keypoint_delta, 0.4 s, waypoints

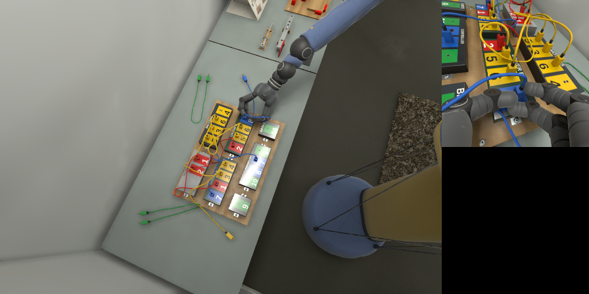R 64 1095 512, -59 64 -49, -72 -16 67, 0, tips 0 -8 157, 15 21 164, -15 -1 156. Base. Camera 2005, -5 95 32, 100 5 0

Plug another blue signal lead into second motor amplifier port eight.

R499502502502500498502501498t500517489i500477487m500491495 B500501500
